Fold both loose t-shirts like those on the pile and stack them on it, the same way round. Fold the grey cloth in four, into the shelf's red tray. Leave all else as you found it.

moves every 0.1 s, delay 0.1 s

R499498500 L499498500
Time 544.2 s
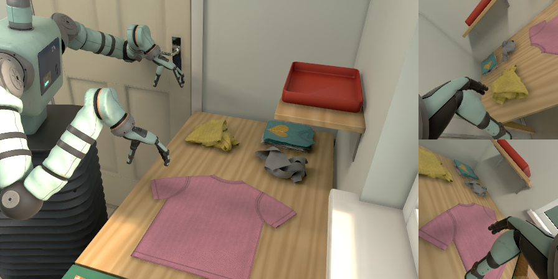C531 R461637446500600500600500505081t513490603i518589604m503590605e394637405 L465627557500600500400500495081t513510603i518411604m503410605e417615619

B502497497
B507488488
R500500499 B514477475
B520466464
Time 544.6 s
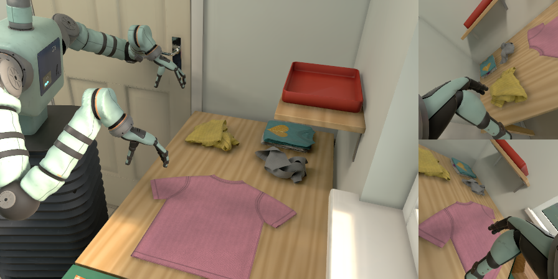C531 R461636442500600499600500502081t513490603i518589604m503590605e394637402 L467627552500600499400500498081t513510603i518411604m503410605e420615616

B525457456
L497500509 B500500500
hold
hold
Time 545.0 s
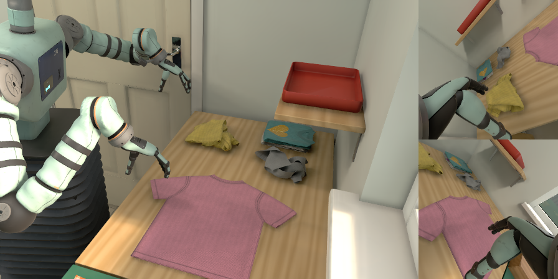C531 R462637436500600500600500500081t513490603i518589604m503590605e393637397 L471627546500600500400500500081t513510603i518411604m503410605e426615610

hold
hold
hold
hold
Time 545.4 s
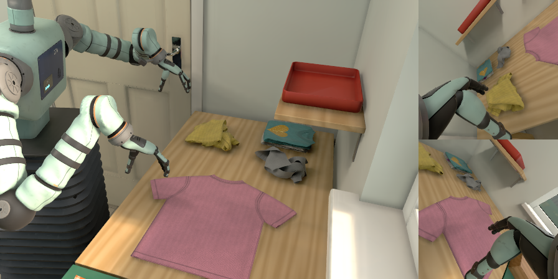C531 R463637435500600500600500500081t513490603i518589604m503590605e393637397 L471627546500600500400500500081t513510603i518411604m503410605e426615610

hold
hold
hold
hold
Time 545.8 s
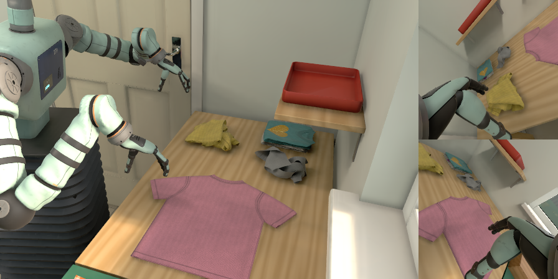C531 R462637435500600500600500500081t513490603i518589604m503590605e393637397 L471627546500600500400500500081t513510603i518411604m503410605e426615610

hold
hold
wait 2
B499497500
B496487500
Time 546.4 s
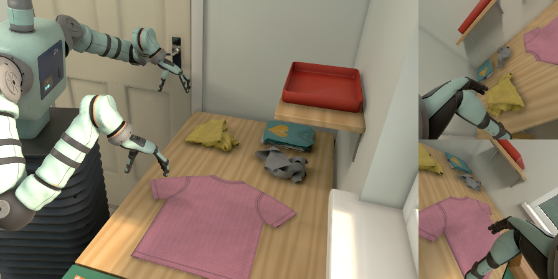C531 R462637435500600500600500500081t513490603i518589604m503590605e393637397 L471627546500600500400500500081t513510603i518411604m503410605e426615610

B491473500
B488461500
B486456500
B487459500
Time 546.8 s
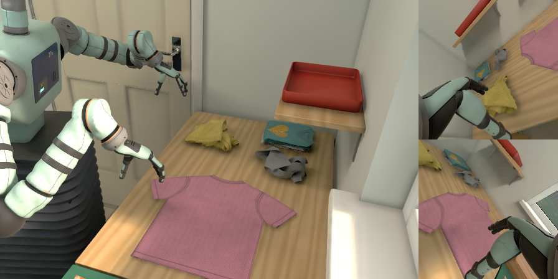C531 R459637426500600500600500500081t513490603i518589604m503590605e389637386 L468627537500600499400500500081t513510603i518411604m503410605e423615599

B490470500
B496485500
B504494493
B516493478
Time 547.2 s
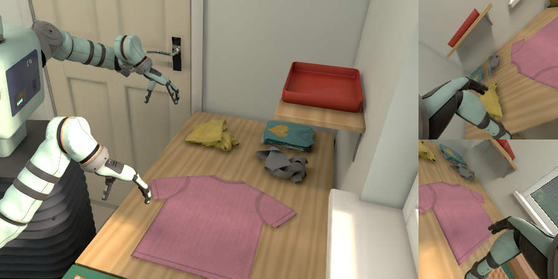C531 R454637409500600501600500500081t513490603i518589604m503590605e386637373 L462626520500600501400500500081t513510603i518411604m503410605e418615586

B528486461
B536478448
B541474441
B543473438
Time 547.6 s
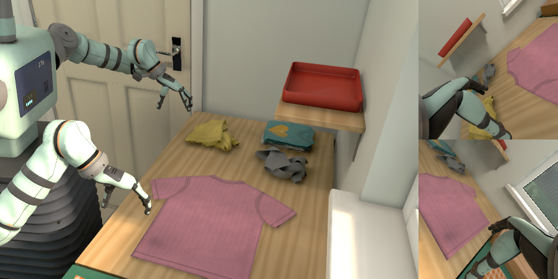C531 R457636395500600499599500489081t513490603i518589604m503590605e384637363 L477627504500600499401500511081t513510603i518411604m503410605e440615571

B541475442
B533480452
B523486466
B512493483
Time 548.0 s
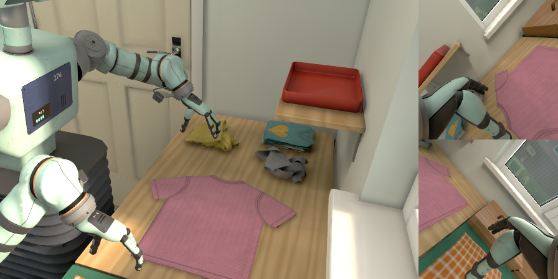C531 R458638364500600501596501472081t513490603i518589604m503590605e380637347 L497627467499600501404499528081t513510603i518411604m503410605e471615542

hold
hold
hold
hold
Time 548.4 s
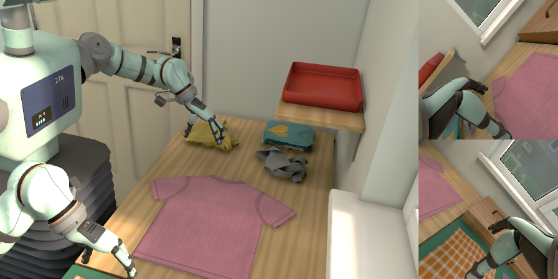C531 R456637360500600500595500469081t513490603i518589604m503590605e378637344 L498627462500600500405500531081t513510603i518411604m503410605e476615537

hold
hold
hold
hold
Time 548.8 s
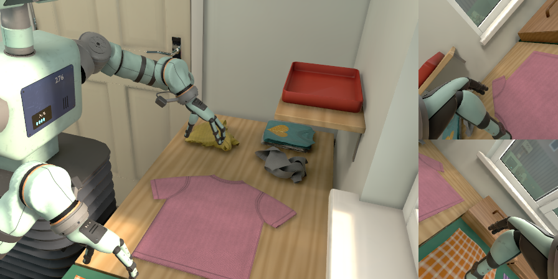C531 R457637359500600500595500469081t513490603i518589604m503590605e379637344 L499627462500600500405500531081t513510603i518411604m503410605e476615537

hold
R501505514t500501500i500499500m500499500 L490508504t500499500i500501500m500501500
R503512526t500503501i500498501 L480518506t500497501i500502501
R503513531t500514503i500491502m500495500 L477522507t500486503i500509502m500505500
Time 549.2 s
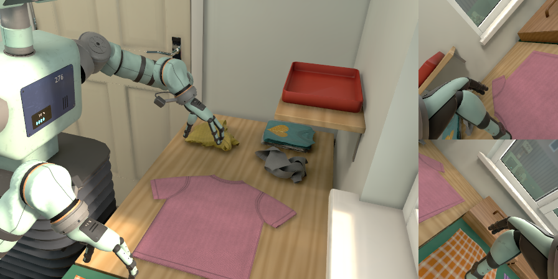C531 R457638362500600500595500469081t513490603i518589604m503589605e379637345 L497629463500600500405500531081t513510603i518411604m503411605e475616538

R502513531t500508501i500494501e509514516 L477521508t500492501i500507501
R502513531i500495500m500495500e509515519 L477521508m500505500
R503513530t500501499i500497499m500495500 L477521507t500499499i500503499m500505500
R503514530t500502499i500497499m500495500 L477521506t500498499i500503499m500505500
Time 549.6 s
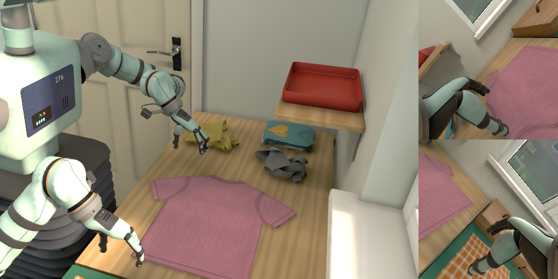C531 R458645375500600500595500469071t513500605i518581606m503585605e383643352 L487639466500600500405500531070t513500605i518419606m503415605e469623542

R503513529t500503500i500495500m500495500 L478520506t500497500i500504500m500505500e481519506
R502510523t500504500i500495500m500495500 L482515505t500496500i500505500m500505500e481521503
R501507517t500504500m500495500 L486509499499502499500t500496500m500505500e464543488
R500505513m500495500 L489508498t500499500i500501500m500501500e428572463
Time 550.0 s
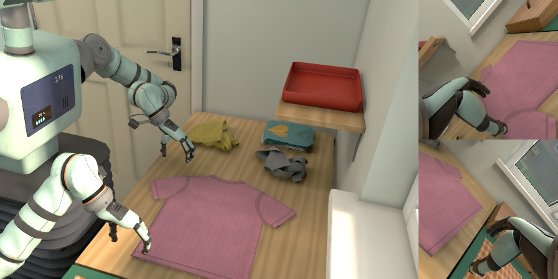C531 R459651388500600500595500469063t513502605i518576605m504579605e386648359 L478648468500600500405500531063t513498605i518424605m504421605e461631545

R500505512t500507500i500495500m500498500 L490508501499500499500t500491500i500505500m500503500e401574442
R500507517t500501500i500497500m500498500 L490509506501498500500t500498500i500503500e392552424
R502510524t500502500 L493507508502497501500t500497500i500503500m500505500e409524422
R502509521t500511499i500492500m500494500 L497503505502498500500t500498500i500502500m500502500e456505457
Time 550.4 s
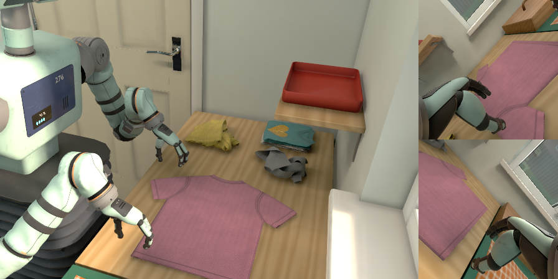C531 R460654394500600500595500469053t513507605i518571605m504575605e387650363 L474652468500600498405501532053t513492605i518428605m504425605e422659521

R501504511t500501500i500499500m500498500 Lt500488499i500508500m500504500
R501500504500499500500t500504500i500497500m500498500 Lt500499500i500501500m500501500
Rt500496500i500503500 Lt500502500i500499500m500502500
Rt500497500m500499500 Li500496500
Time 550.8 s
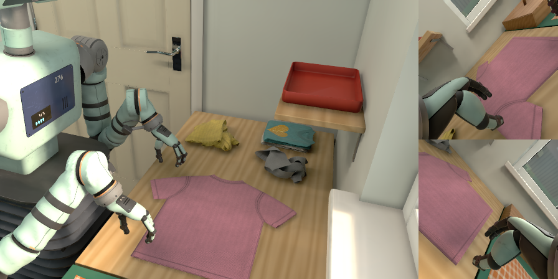C531 R461657400500600500595500470046t513511604i518568605m504571605e389651366 L473653470500600500405500530043t513486604i518433605m504428605e411661510

hold
hold
R498497500
hold
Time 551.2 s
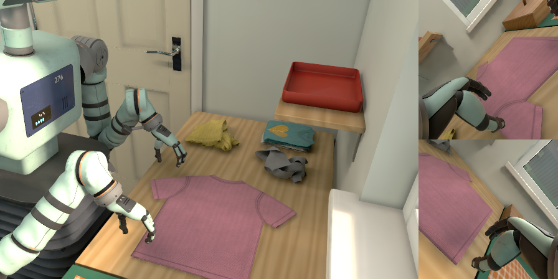C531 R461657400500600500595500470049t513509604i518570605m504571605e389651366 L473653469500600500405500530049t513491605i518430605m504429605e411661510

hold
hold
R500508505t500501500i500499500 L494511502t500498500i500501500e502500528
R500517508t500508500i500495500m500498500 L489524504t500491500i500505500m500503500e503498554
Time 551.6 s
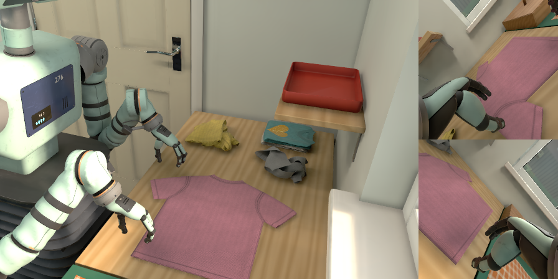C531 R460657400500600500595500470049t513508604i518570605m504571605e389651366 L473654469500600500405500530049t513491605i518429605m504429605e411661510

R500519510t500502500i500498500 L487529506500501500500t500496500m500505500e499495553
R500518510t500505500i500495500m500495500 L487528507t500492499i500505499m500503499e493493541
R500518506t500504500i500495500m500495500 L488523505t500499500i500502500m500502500e492493530
R499517503m500495500 L490519503t500497500i500504500m500505500
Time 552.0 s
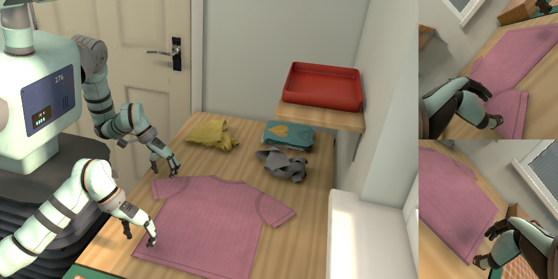C531 R461666404500600500595500470041t513513605i518566605m504567605e387651366 L467666472500600500405500531038t513485604i518435605m504433605e410659531

R499517502t500504500i500495500m500495500 L491517503
R500516503t500504500i500495500m500495500 L491516503
R500512502t500504500m500495500 L494512501t500494499i500504500m500501500
R499507501500501499500t500508498i500495499m500497499 L498507501t499500500i500501500m500501500
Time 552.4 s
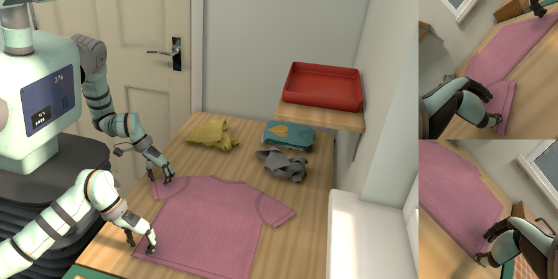C531 R461674405500600500595500470030t513518605i518560605m504561605e385651364 L464674473500600500405500531033t513483605i518438605m504438605e406656539

R499505501t500501500i500499500m500498500 L500505500t500501500
R499504500500500500500t500505499i500496499m500498499 L499504500
Rt500498501i500502501m500500501 L499502500i500499500
hold
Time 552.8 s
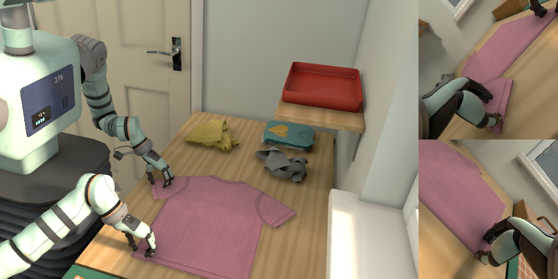C531 R461677405500600500595500470022t513522604i518556605m504558605e384651364 L464677473500600500405500531031t513482604i518439605m504438605e406656541

hold
R500500500i500502500
R500500500
hold
Rt500501500i500501500m499499500 L500500501t500498500i500501500
R499501500 L500501500t500494499i500504500m500502500
R500501500t500503500i500499500m500499500 L501501500t501486497i500508498m500504499
Rt501510498i500495499m500497499 Lt502478493i500514496m500508498
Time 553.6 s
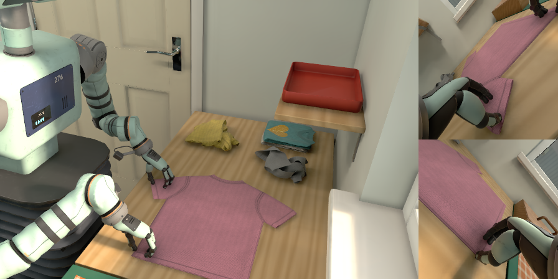C531 R461677405500600500595499470024t513521605i517558605m503558605e384651364 L464677473500600500405500531030t513481604i518440605m504439605e406656541

Rt501518494i500489497m500494498 L501501500t503474490i499518494m500510497
R500500500t503526489i500483494m500491497 L501500499m500509498
R500500500t502523489i499485494m501491497 L501499500t501487495i500510497m500506499
R500499500t502515493i499489496 L501498500m500504500
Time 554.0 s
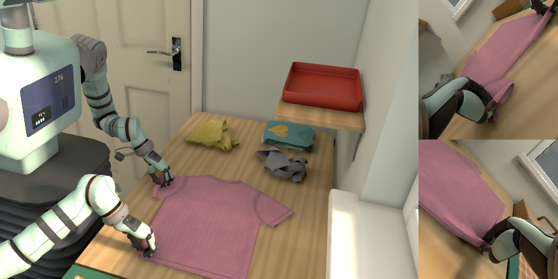C531 R461677405500600500595500470001t514536600i518549603m503552603e384651364 L465678472500600500405500531001t514463599i517451602m504448602e406656541

R500499500t502516493i499488496m500494499 Lt502486494i500513496m500504500
R501499499t502516492 L501499499t502487494m500504499
Rt502517491i500486494m500493498 L502499499t502485493i499515495m500505499
R501499500t502518491i500485494m500493498 Lt502485494
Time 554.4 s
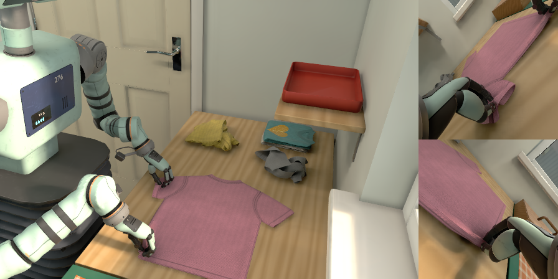C531 R462677405500600500595500470000t514537601i517549603m503549603e384651364 L465677472500600500405500531000t514462600i518451604m504452603e407656541

R501499500t503519491 L501500500t502483492i499516494m500505499
Rt503519490i500484493m500493497 L501500499t502482491i498517493m500505498
R500500500t503520490m501493497 L501500499t502481490i498518492m500506498
R501500499i501483493m501492497 L501500500t503480490
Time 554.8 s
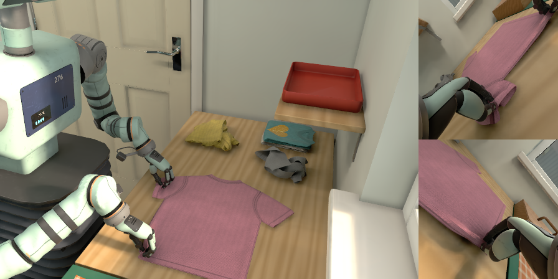C531 R462677405500600500595500469000t513537601i515549604m503548604e385651364 L466677472500600500405500531000t513462601i517451605m503454603e408656540

L501500500i501519492
Lt503480490m501506498
Rt504521489i503483493 Lt503480489
Rt504522489 Lt504479489i497518491
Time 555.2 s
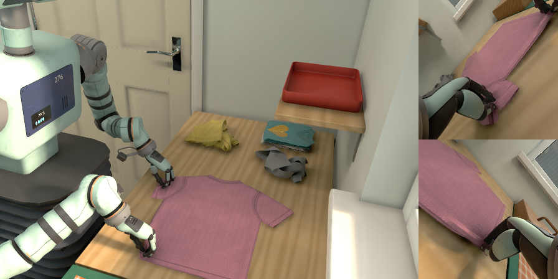C531 R462677405500600500595500469000t512537602i514548604m503547604e385651364 L467677472500600500405500531000t512461601i519453605m503455603e408656540

Lm500507497
Ri502482492m500492496
hold
Rt504522488 Lt504478488
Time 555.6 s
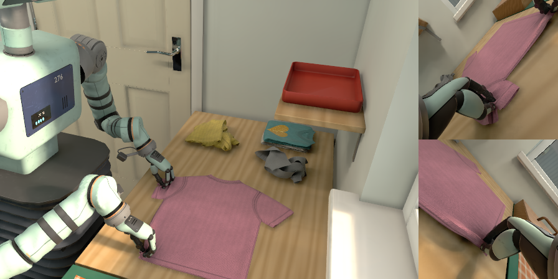C531 R462677405500600500595500469000t512537602i514549604m503547604e385651364 L467677472500600500405500531000t513461602i520454605m503455604e408656540

Li496518491
R500498500e502498497 L500498500
R500496500 L501493500i496519491m501508496
R500493500 L501488500e504501495
R500491500 L501487500e504502494
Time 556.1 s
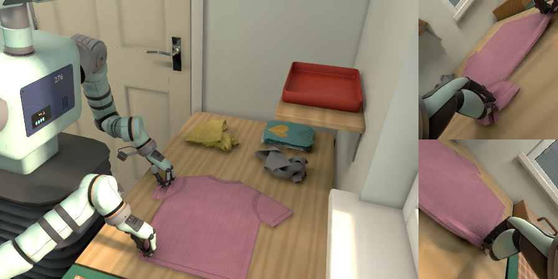C531 R463677405500600500595500470000t512537602i514549605m503547604e386650363 L467676472500600500405500531000t513461602i520453605m502455604e408656539

R500491500 L501487500m502508496e503502492
R500492500 L501487499e503503491
R501493500 L501490499t504477487
L500495500
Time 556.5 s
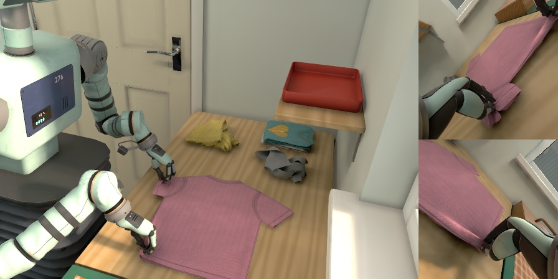C531 R463673404500600500595500470000t512537602i514549605m503547604e387650364 L468671471500600500405500531000t512461602i519454605m503455604e410657536

hold
hold
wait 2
L499498500
hold
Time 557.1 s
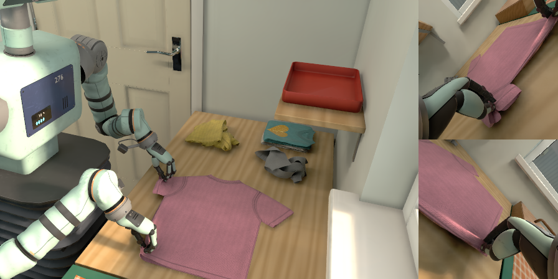C531 R463673404500600500595500470000t512537602i514549605m503547604e387650364 L468670471500600500405500531000t512461602i519454605m504455604e410658535

hold
hold
R502495499501500502500 L505489498501500502500
R505491498502500504500 L511480496502500505500
R506491497502500505500 L515479495502500506500e520505465
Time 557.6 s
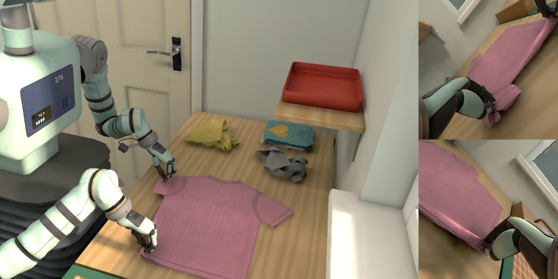C531 R464672404499600500595501470000t512537602i514549605m503547604e388650364 L469668471499600501405499531000t512461602i519454605m504455604e411659532

R507491498501500506500 L517480494502500505500e527501471
R508491498501500506500 L519482494502499505500e528499471
R508493498502500505500 L520484494502500505500e528497472
R509494497502500505500 L521486493502500504500e528494476
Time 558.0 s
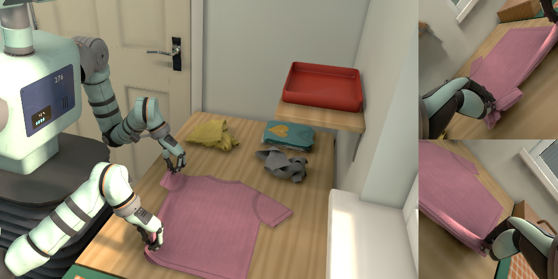C531 R467669403490599503595511470000t512537602i514549605m503547604e394650367 L477660469490599503405489530000t512461602i519454605m504455604e421660517

R509494497501500505500 L522488492502500505500e528492480
R510495497501500505500 L523491492502500505500e529491485
R510497496502500505500t504523488 L523494493502500505500e530490491
R510497497502500505500 L524496493502500505500e531488497
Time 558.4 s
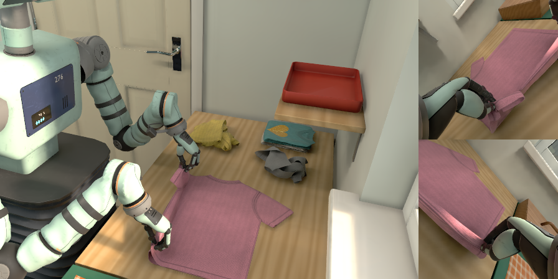C531 R471667402482598505594519470000t512537602i514549605m503547604e400649369 L487655465482598506407481530000t512461602i519454605m504455604e434656508

R510498497502500505500 L524498492501500504500e532486503
R510499497502500505500m501492496 L523501493501500504500e531485508
R509500497501500505500i503481491 L522503493501500505500e530484509
R509501497501500504500 L521505494501499505500e525485504
